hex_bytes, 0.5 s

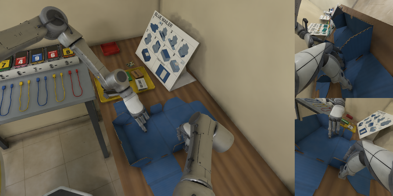R 143 750 425, -14 99 -3, -32 -2 95, 10, tips 17 32 122, 18 70 124, 7 47 80, -10 44 71. L -38 780 576, 29 95 13, -48 3 88, 83, tips 9 10 133, 27 -117 133, 8 -60 134, -12 -60 131. Base. Camera 795, 0 74 68, 100 1 0

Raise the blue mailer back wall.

7FF7FB800800800800FFF80F86080080F79A8048008008008008008008008008008008008005F78008008007E57DE7FD7D98717E2800800800800800800
